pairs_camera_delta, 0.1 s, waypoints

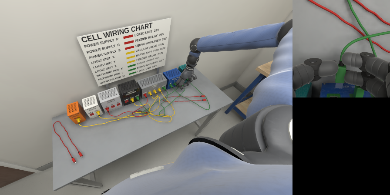R 312 -90 1055, -6 70 71, -88 30 -37, 6, tips 0 -16 158, 15 10 160, -15 15 160. Base. Head -26 52. Camera 828, 0 -62 -79

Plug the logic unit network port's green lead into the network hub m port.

position x=+1 y=-3 z=+11 rotation rx=+0.3 ry=+0.1 rz=-0.2 grip=-6 thumb thumb_x=+0 thumb_y=+11 thumb_z=-7 index index_x=+0 index_y=-10 index_z=-6 middle middle_x=+0 middle_y=-9 middle_z=-5 | base forward=+0 left=+0 turn_left=+0.0 | head pan=-0.8 tilt=+0.1
